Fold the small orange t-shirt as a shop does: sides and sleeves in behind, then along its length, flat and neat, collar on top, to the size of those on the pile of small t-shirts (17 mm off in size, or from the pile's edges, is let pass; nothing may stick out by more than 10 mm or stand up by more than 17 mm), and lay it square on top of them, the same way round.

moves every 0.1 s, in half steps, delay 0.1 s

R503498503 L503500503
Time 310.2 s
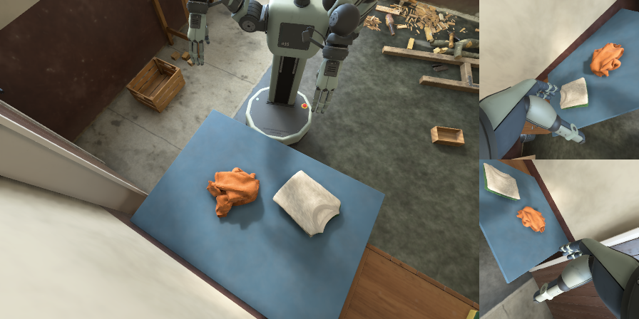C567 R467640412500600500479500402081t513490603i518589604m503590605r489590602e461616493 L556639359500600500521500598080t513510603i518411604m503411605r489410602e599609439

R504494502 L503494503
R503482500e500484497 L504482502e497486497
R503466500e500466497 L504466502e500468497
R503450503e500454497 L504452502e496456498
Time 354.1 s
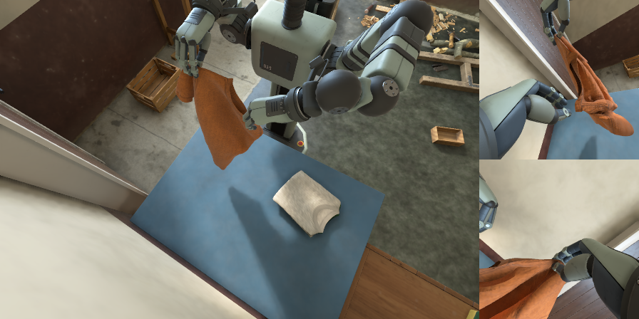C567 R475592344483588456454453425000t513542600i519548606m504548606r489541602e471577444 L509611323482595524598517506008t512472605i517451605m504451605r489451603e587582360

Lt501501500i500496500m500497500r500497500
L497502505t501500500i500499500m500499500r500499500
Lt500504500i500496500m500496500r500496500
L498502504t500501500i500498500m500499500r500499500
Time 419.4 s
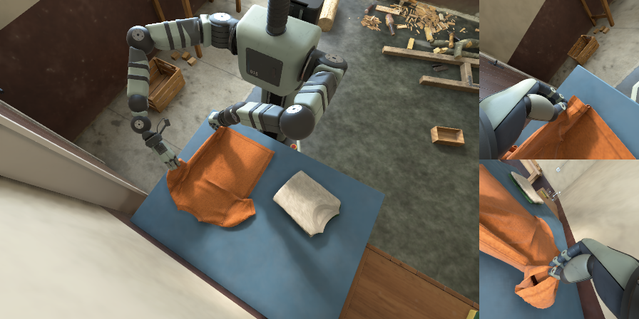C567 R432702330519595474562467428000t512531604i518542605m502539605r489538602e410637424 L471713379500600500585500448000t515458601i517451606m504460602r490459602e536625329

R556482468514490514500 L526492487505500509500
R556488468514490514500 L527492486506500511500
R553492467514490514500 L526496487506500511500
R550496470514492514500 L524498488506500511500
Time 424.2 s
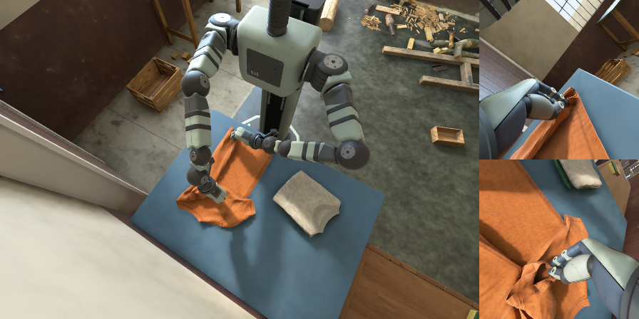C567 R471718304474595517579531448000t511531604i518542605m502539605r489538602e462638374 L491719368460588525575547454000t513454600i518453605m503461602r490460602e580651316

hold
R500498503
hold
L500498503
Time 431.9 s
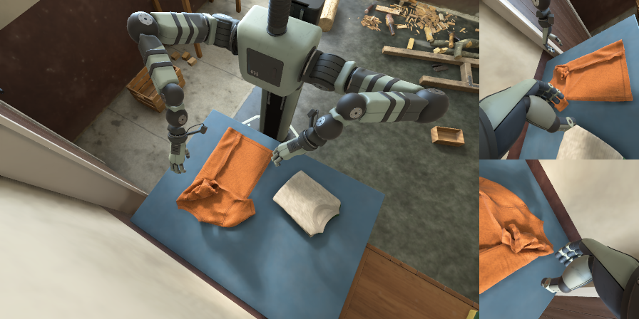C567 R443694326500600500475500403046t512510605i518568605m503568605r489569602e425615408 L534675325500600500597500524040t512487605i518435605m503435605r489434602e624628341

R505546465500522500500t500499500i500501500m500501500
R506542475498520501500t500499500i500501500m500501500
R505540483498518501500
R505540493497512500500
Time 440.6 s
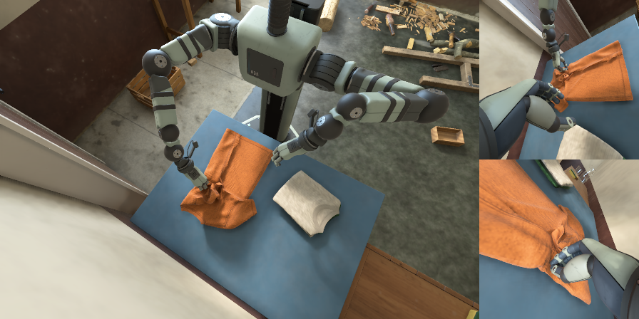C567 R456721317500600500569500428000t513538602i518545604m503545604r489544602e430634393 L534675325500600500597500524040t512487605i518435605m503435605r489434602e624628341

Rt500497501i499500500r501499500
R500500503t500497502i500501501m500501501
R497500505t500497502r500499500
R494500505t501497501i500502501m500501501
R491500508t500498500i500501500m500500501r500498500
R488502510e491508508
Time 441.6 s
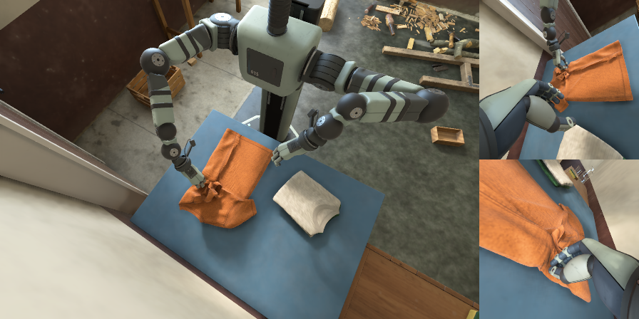C567 R453721319500600500569500428000t513534604i517546605m503545605r490541602e428634395 L534675325500600500597500524040t512487605i518435605m503435605r489434602e624628341

R486502511
R488502510
R489502509
R489502509
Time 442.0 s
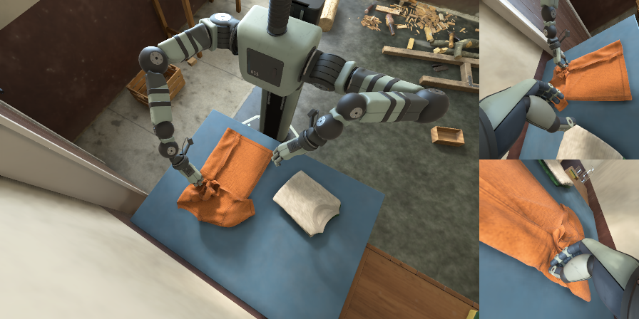C567 R450721321500600500569500428000t513534604i517546605m503545605r490541602e426634396 L534675325500600500597500524040t512487605i518435605m503435605r489434602e624628341

hold
R495500504
hold
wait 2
R497502503496500498500 L486506501501494502500t501499500i500501500m500501500
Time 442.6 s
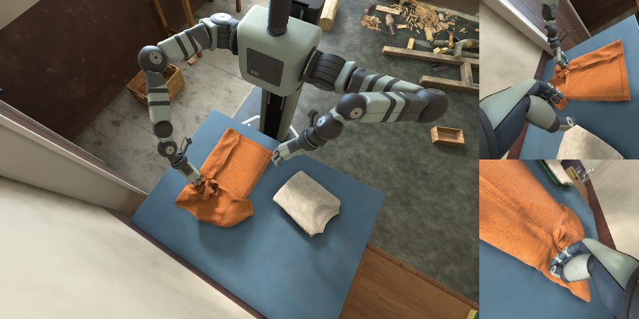C567 R449721321500600500569500428000t513534604i518546605m503545605r490541602e426634397 L534675325500600500597500524040t512487605i518435605m503435605r489434602e624628341

R497502503495498497500 L470512498501488502500t501498500r500501500
R497500503495498494500 L456520497501486502500
R497500503495500494500 L451522496503486503500t500498500i500502500m500502500
R498502504493500495500 L445526496504484502500t500495499i500503499r500502500
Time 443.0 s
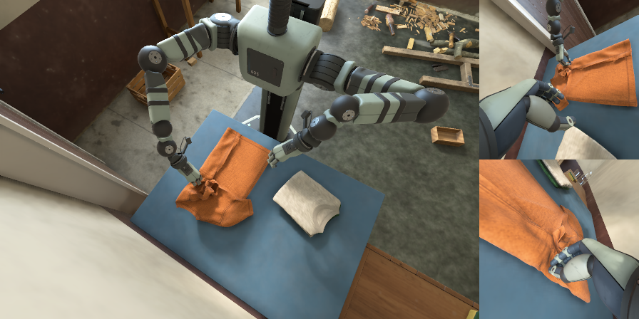C567 R449721321502600498570497428000t513534604i518546605m503545605r490541602e425635398 L529678324499600501595500530037t513486605i518435605m503435605r489435602e620624338

R498500504493498495500 L439528495504484502500t500499500i500502500r500501500
R498500504495498494500 L433530493503486503500t500496500i500503500m500502500r500502500
R498500504494498492500 L430532492503486503500t500491498i500505499m500503499r500502500
R498500504492498493500 L427534492501486502500t500499500i500501500m500501500
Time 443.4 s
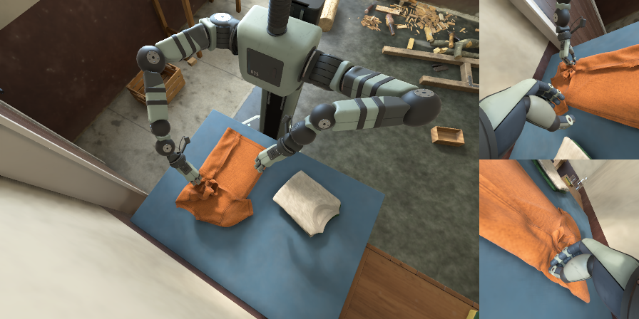C567 R449721321506600494570491429000t513534604i518546605m503545605r490541602e423636400 L517684323498600504592501540032t513483604i518438605m503437605r489436602e607617332

R498500504493498495500 L424536492501486502500m500501500
R500500503495500494500 L421538492503486503500i500499501r500502500
R500500503495500494500 L421538492503486503500t500501500i500501500m500502500
R500500503495498494500 L424536492503486503500t500497500m500501500r500502500
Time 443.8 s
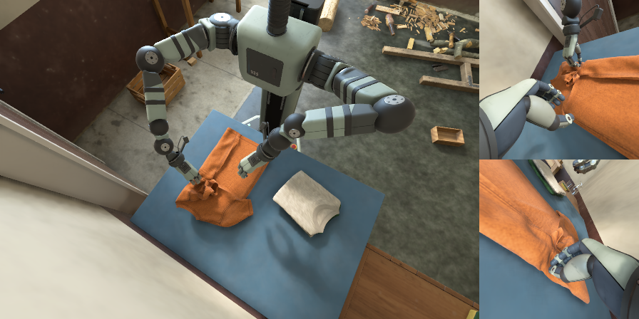C567 R449721321511599490570485430000t513534604i518546605m503545605r490541602e421638402 L501691320496600505587501549029t513481604i518440605m503439605r489438602e587614326

R500500503493498495500 L424536492503484503500t501491498i500505499m500502499r500502500
R500500503493500495500 L427536492503484503500t500499500i500501500m500501500
R500500503493500495500 L430534492503486503500t500494499i500504500m500503500r500502500e417528493
R500500503495498494500 L433532493503486503500t499503501i500499500m500500501r500501500e427532495
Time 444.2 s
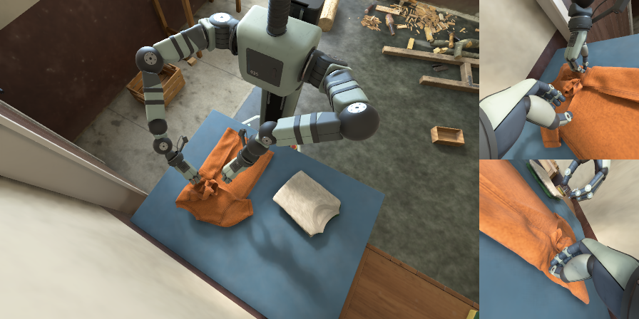C567 R449720321515598486570479432000t513534604i518546605m503545605r490541602e420640403 L485699318494600507581501558021t513476603i518443605m503441605r489441602e568616323

R500500503495498494500 L438530493503486503500t500499500i500501500m500501500r500502500
R500500503495498494500 L445526493501486502500t501491498i500505499m500503499
R500500503493498495500 L451522493501486502500t500499500i500501500m500501500r500502500
R500500503493498495500 L458520495503484503500t500492498i500504499m500503499
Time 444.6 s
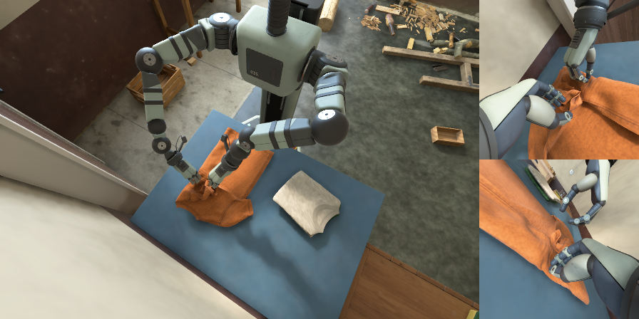C567 R448720322519597482570474433000t513535604i518546605m503545605r490541602e418642405 L471706317492599509575500566018t513474604i518445605m503443605r490443602e553622323

R501500502493500495500 L468516498503486503500t499503501i500499500m500499500
L483510498501492502500t499505502i500498501m500500501
L496502498t500507502m500500501
hold
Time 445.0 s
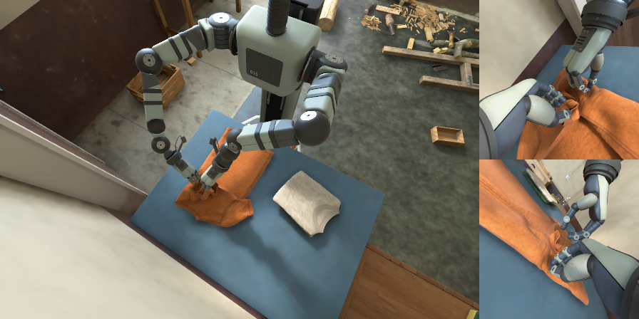C567 R448720322522595479569469435000t513535604i518546605m503545605r490541602e417644406 L464709316490599509569500573016t513473604i518446605m503444605r490444602e545625324

hold
hold
R501500502 L501498502
L501502502
L500510503
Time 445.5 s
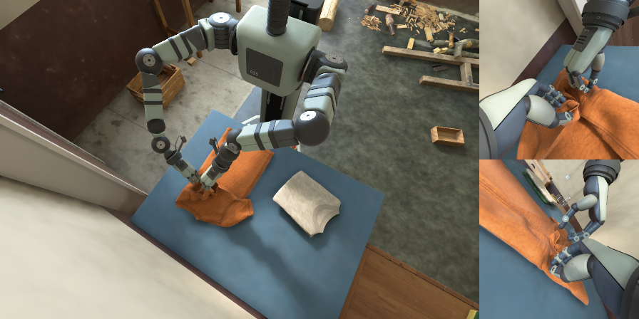C567 R448720322522595479569469435000t513535604i518546605m503545605r490541602e417644406 L464710316490599509569500573020t513477605i518444605m503444605r490444602e545625324

L498518501
L497524503
L497526503
L495526504
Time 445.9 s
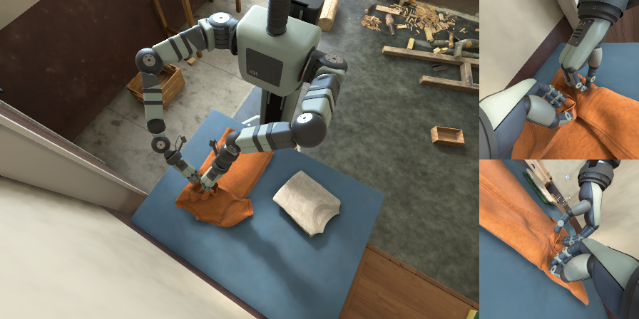C567 R448720322522595479569469435000t513535604i518546605m503545605r490541602e417644406 L463714316490599509569500573020t513477605i518444605m503444605r490444602e544627324

L497522503
L498516501
L501510502
L501504502
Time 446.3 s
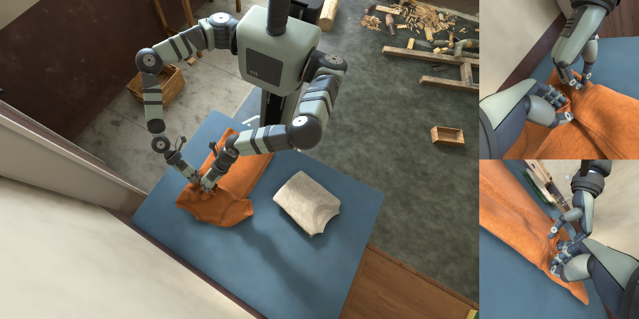C567 R448720322522595479569469435000t513535604i518546605m503545605r490541602e417644406 L462718316490599509569500573020t513477605i518444605m503444605r490444602e542630324

hold
L501498502
Lt500496499i500502499m500501499r500503500
Lt501490498i500506499m500503499r500506500
Lt501484496i499508498m500504499
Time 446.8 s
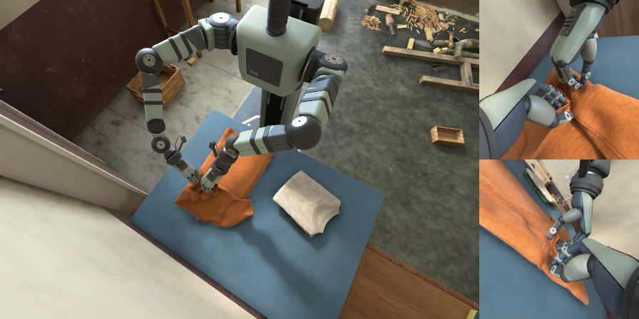C567 R448720322522595479569469435000t513535604i518546605m503545605r490541602e417644406 L462718316490599509569500573017t513475604i518445605m503445605r490446602e541631324

Lt502482493i499510497m500505498
Lt502477489i499513495m500508497r500503500
Lt502484492
Lt503479488i500516493m501507498r500502500
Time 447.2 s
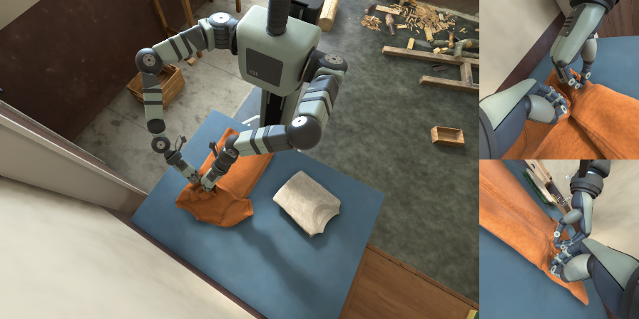C567 R448720322522595479569469435000t513535604i518546605m503545605r490541602e417644406 L462718316490599509569500573000t514460600i517451604m503451603r490451602e541631324

Lt503480488m501507498r500502500
Lt503481488i498516493m501507498r500503500
Lm500507497r500503500
Lm500508497r500503500
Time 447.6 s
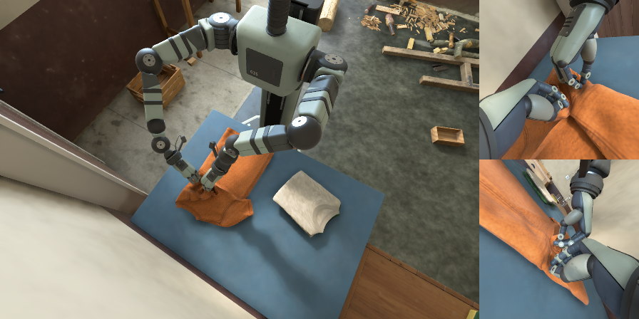C567 R448720322522595479569469435000t513535604i518546605m503545605r490541602e417644406 L462718316490599509569500573000t514450595i520461601m504454603r490454602e541631324

Lt503487492m500509497
Li497509496r500502500
Lt504487491i497510495
Lt504486490i497511494m501508496r500502500
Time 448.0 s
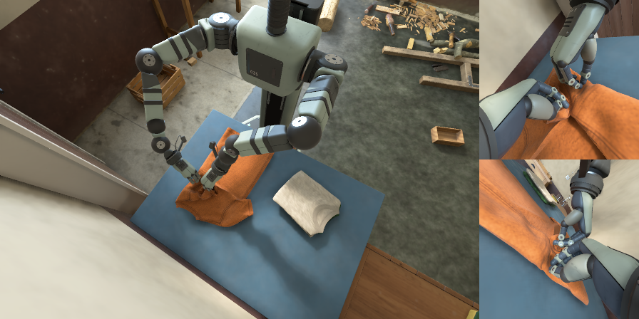C567 R448720322522595479569469435000t513535604i518546605m503545605r490541602e417644406 L462718316490599509569500573000t513449596i518461601m503456603r489456602e541631324

Li498512493
hold
Li498512494
hold
hold
Lr500501500
Lm501509496
L503498500
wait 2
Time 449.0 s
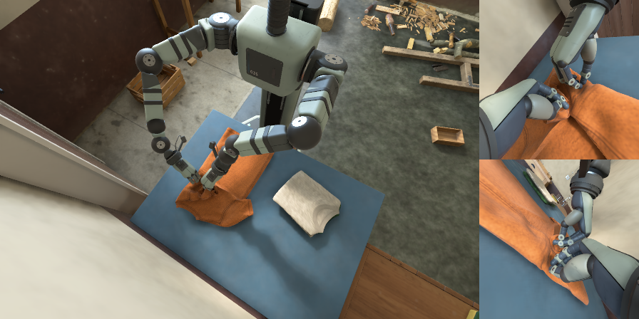C567 R448720322522595479569469435000t513535604i518546605m503545605r490541602e417644406 L462718316490599509569500573000t513448596i518462602m505455604r489459602e542631324

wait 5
L506498501501502502500
L507494499500506503500
L510492497498508504500
L512490496498508504500
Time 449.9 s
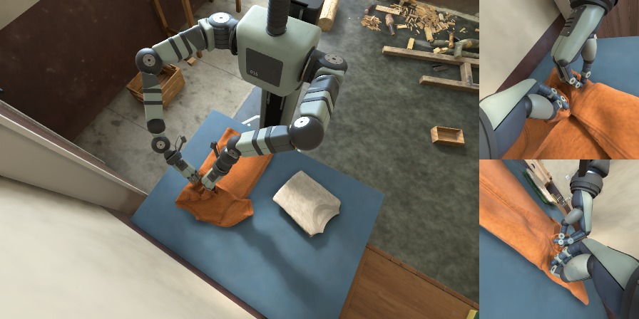C567 R448720322522595479569469435000t513535604i518546605m503545605r490541602e417644406 L463718316489599509571501571000t513448596i518462602m505456604r489459602e543631324

L513490497500508503500
L512490496500508503500
L513490494498508504500
L515488496498508504500
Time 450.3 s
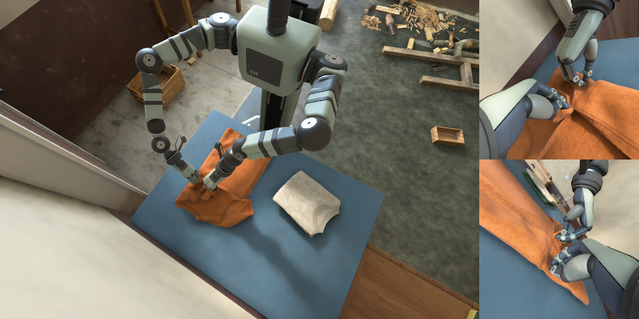C567 R448720322522595479569469435000t513535604i518546605m503545605r490541602e417644406 L465716315487599509575503567000t513448596i518462602m505455604r489459602e547629322

L515488496500508503500
L515488496500508503500
L515488496500508503500
L513488494498508504500
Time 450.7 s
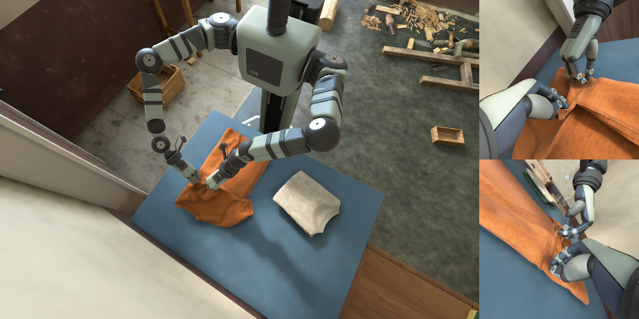C567 R448720322522595479569469435000t513535604i518546605m503545605r490541602e417644406 L468714314486598510578505562000t513448596i518462602m505455604r489459602e552628321

L512490496498508504500
L512492496500508503500e521506494
L510492497500508503500e519504495
L509492498500506503500e515506496
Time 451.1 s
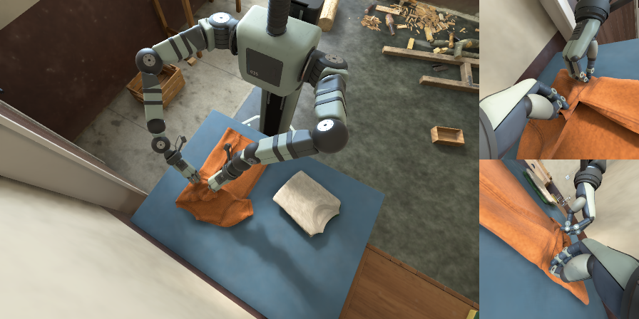C567 R448720322522595479569469435000t513535604i518546605m503545605r490541602e417644406 L470712312484598510582508557000t512448596i518462602m505456604r489459602e557628320

L506494501498504501500
hold
hold
hold
hold
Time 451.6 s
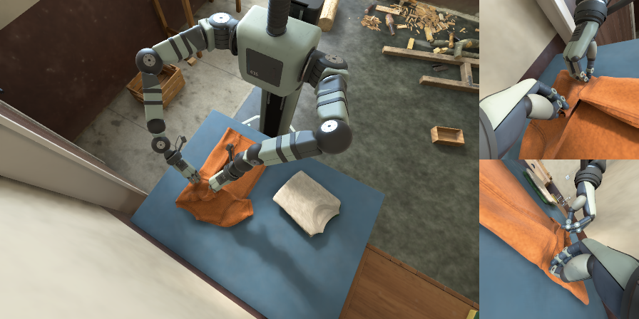C567 R448720322522595479569469435000t513535604i518546605m503545605r490541602e417644406 L471711312483598510583509555000t512448596i518462602m505456604r490459602e559628319

hold
L504502502498504501500
L504504502497508503500
L507506502497508503500
L507504505500508503500
L509506505500508503500
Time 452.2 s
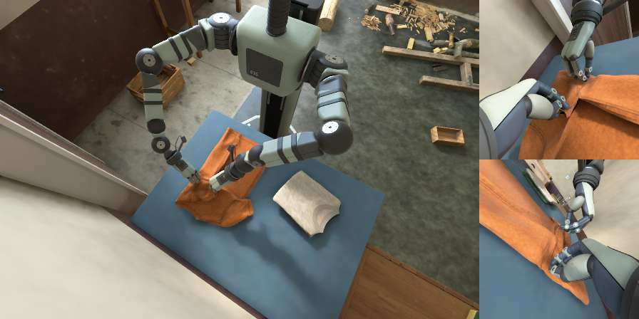C567 R448720322522595479569469435000t513535604i518546605m503545605r490541602e417644406 L471712312483598509585510552000t512448596i518462602m505456604r489459602e560629319

L509508505497510503500
L509508505497510503500
L509508505497510503500
L511510504497508503500
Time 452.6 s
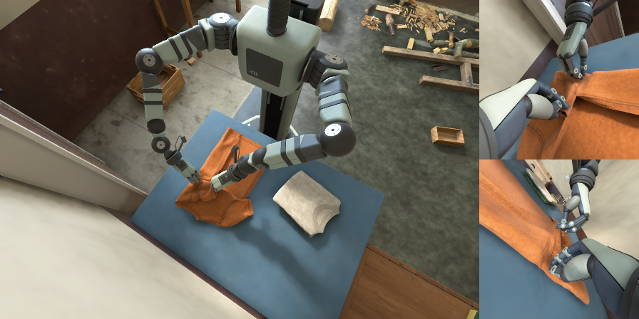C567 R448720322522595479569469435000t513535604i518546605m503545605r490541602e417644406 L473714313482598509588513546000t512448596i518462602m505456604r489459602e563630318

L511510504497508503500
L509508505498508501500
L509506505498510501500
L508506504497510503500
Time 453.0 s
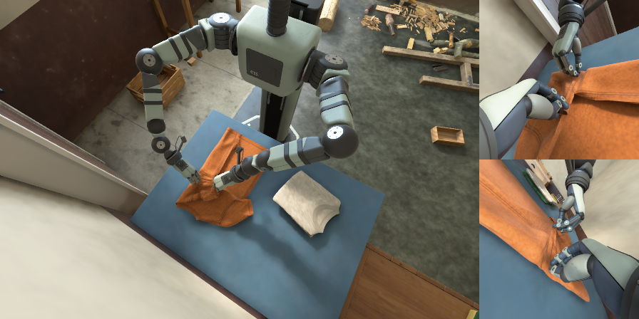C567 R448720322522595479569469435000t513535604i518546605m503545605r490541602e417644406 L474716314481598508590514540000t512448596i518462602m505456604r489459602e565632318

L508506504498508504500
L507506505498508504500
L505504503498508501500
L504502502498506501500
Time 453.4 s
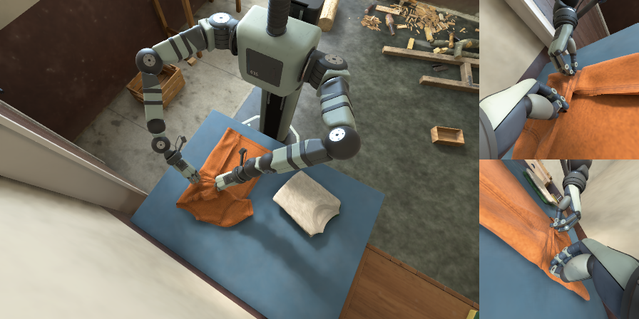C567 R448720322522595479569469435000t513535604i518546605m503545605r490541602e417644406 L475717314479597508592517534000t512448596i518462602m505456604r490459602e567634317

hold
hold
hold
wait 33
L501498502497500497500
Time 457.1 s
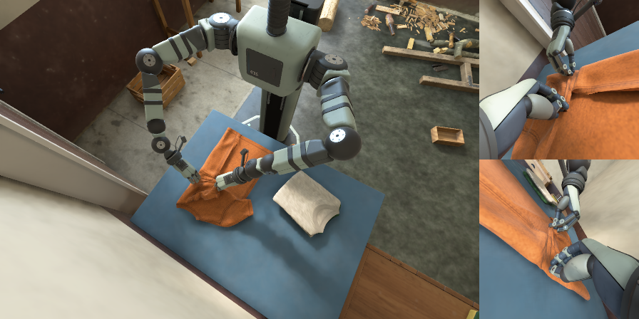C567 R448720322522595479569469435000t513535604i518546605m503545605r490541602e417644406 L476718315479597508593518532000t512448596i518462601m505456604r490459602e567634317

L500498503495500494500t503492495i499508496m499507496r500498500
L500498503494500492500t501508504i499498501m499501499r500494500
L500500503494498492500t501519508i500491503m500497501r500493500
Rt499497501 L500500503495498494500t502526509i501486504m500492501r500492500
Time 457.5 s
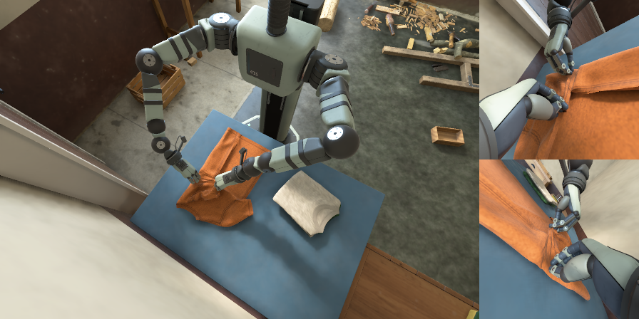C567 R448720322522595479569469435000t513535604i518546605m503545605r490541602e417644406 L476718315483598505594515531000t511449596i517461602m504456604r490455602e565632318

L498498504495498494500t503527510i501488504m500494502r500497500
L500498503494500492500t503534510i501484504m499489502r500496500
L500498503494500492500t504536510i501485504m499491502r500499500
L500500503494498492500t505544509i500481503m500486502r500496500
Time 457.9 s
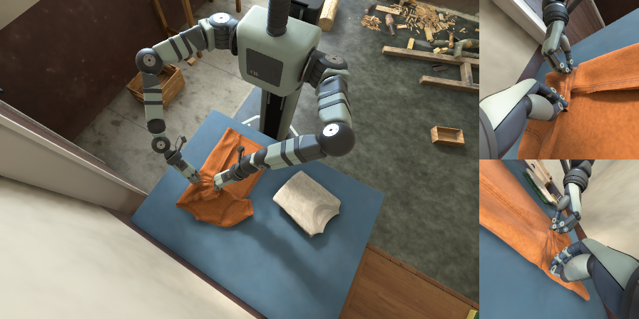C567 R448720322522595479569469435000t513535604i518546605m503545605r490541602e417644406 L475718315488599501594511532000t511452597i518456604m503455604r489449602e562630319

L500498503493498495500t506545509i500484503m500488502r500500501
L503492503t504538503i499490500m500488501r500497500
Rr500499500 L504486502499500498500t498498499i500502499m500500499
L507480499t496487499i500502499m500500499r500494500
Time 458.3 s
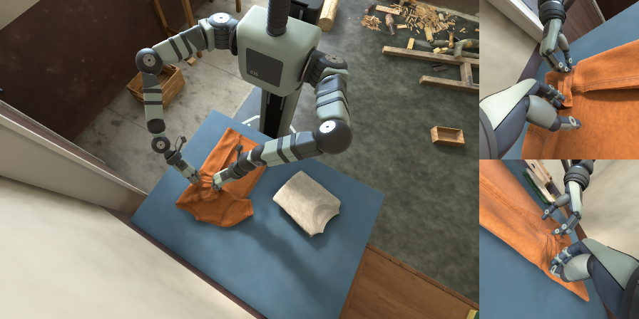C567 R448720322522595479569469435000t513535604i518546605m503545605r490541602e417644406 L475717315491600497594509532043t517496606i518439606m503441606r489447602e559628319

L509474498t497496499i500507499m500505499r500496500
L510468497t498492499i500500499m500499500r500496500
L512468496500502500500t499495499i500498500
L514466492500508500500i500497500e526490500
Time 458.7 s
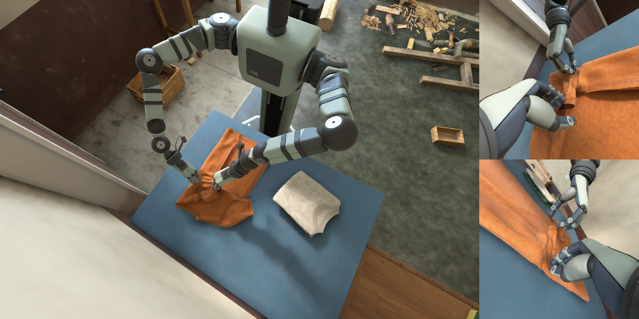C567 R448720322522595479569469435000t513535604i518546605m503545605r490540602e417644406 L477712315492600497594509532028t513484605i518444605m503443605r489442602e561625320

L516466487500514500500t500498500i500498500m500498500r500499500
L516464482500518500500i500499500r500499500
L518464478500518500500t500501500i500499500m500498500r500498500
L521464475500518500500m500499500r500499500
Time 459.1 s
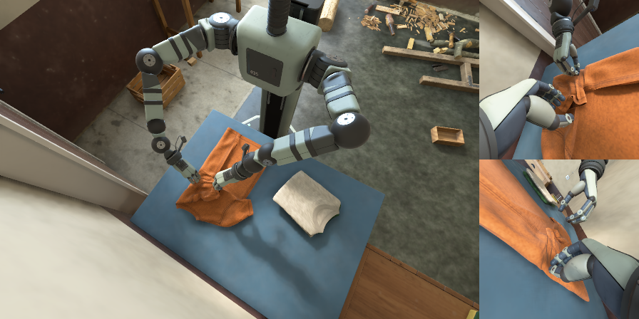C567 R448720322522595479569469435000t513535604i518546605m503545605r490540602e417644406 L480705311491600498597509522027t513480604i518441605m503441605r489441602e567622320

L520468476500518500500i500499500m500499500r500499500
L516472479500518500500t500501500i500499500
L513478484500516500500
L508486491500510500500
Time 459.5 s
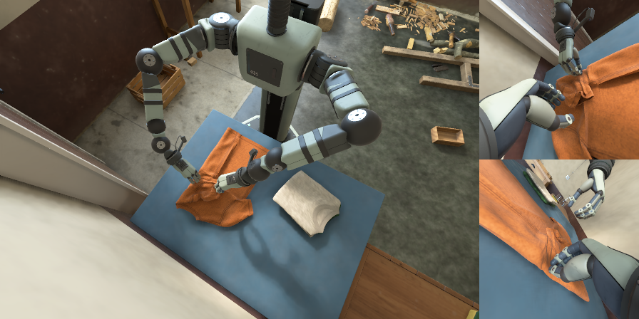C567 R448720322522595479569469435000t513535604i518546605m503545605r490540602e417644406 L484699306491600499599509510029t512482604i518440605m503440605r489439602e573619321

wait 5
L500500503
hold
hold
hold
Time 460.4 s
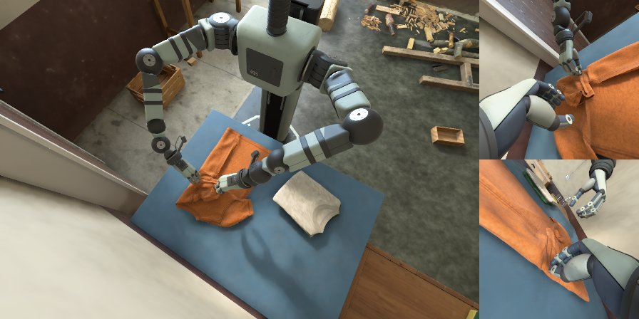C567 R448720322522595479569469435000t513535604i518546605m503545605r490540602e417644406 L484698306491600500599509507029t512482604i518440605m503440605r489439602e574619321

Lt504499500i500496501m500499500
Lt524487498i501484500m500489503r500495501
Lt540470488i502461492m500466501r499479501
Lt539454474i504453483m500451493r498461495
Lt517448464i503460478m501450482r497452484
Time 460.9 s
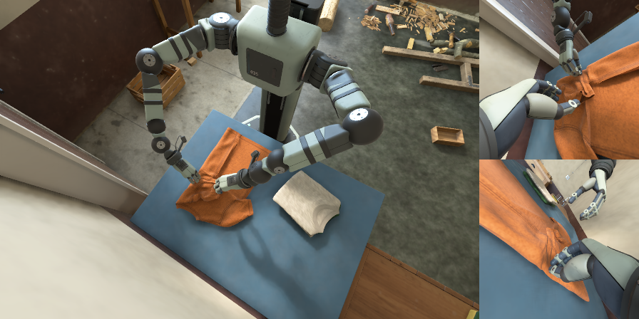C567 R448720322522595479569469435000t513535604i518546605m503545605r490540602e417644406 L484698306491600500599509507037t545464599i519412603m503417608r489426604e574619321

Lt494457468i502478484m501469484r497462480
Lt491476481i501491491
Lt490489491i501496496m500492492
Lt494496498m500494494r500496496
